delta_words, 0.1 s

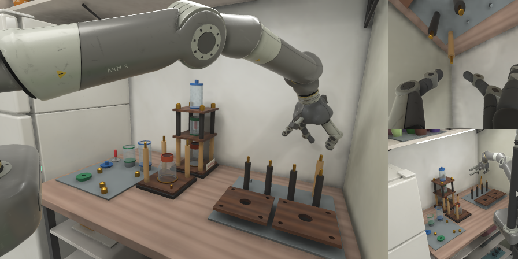R 444 194 730, 46 84 28, -42 -7 90, 46, tips 0 -35 175, 30 125 157, 0 34 178, -30 124 157. Base. Camera 417, 0 21 98, 100 -2 0

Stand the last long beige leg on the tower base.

R right 11 down 15 away 2 tipright 1 open 1t500500500i500501499m500501500r500500500 B500500500
